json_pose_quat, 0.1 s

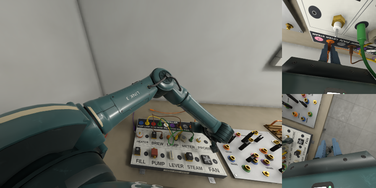R 349 -229 187, 24 -10 -97, -40 -92 -1, 22. L 573 43 68, 58 38 -72, -56 83 -1, 11. Base. Head 40 34. Camera 96 57 536, 63 53 -56, 64 -76 0
{"right": {"position": [0.349, -0.229, 0.187], "rotation": [0.024, 0.970, -0.202, 0.129], "gripper": 0.022}, "left": {"position": [0.573, 0.043, 0.068], "rotation": [0.361, -0.273, 0.885, 0.104], "gripper": 0.011}, "base": [0.000, 0.000, 0.000], "head": [0.700, 0.600]}

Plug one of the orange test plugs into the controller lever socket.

{"right": {"position": [0.350, -0.229, 0.186]}, "left": {"position": [0.573, 0.043, 0.060], "rotation": [0.358, -0.273, 0.887, 0.103], "gripper": 0.001}}
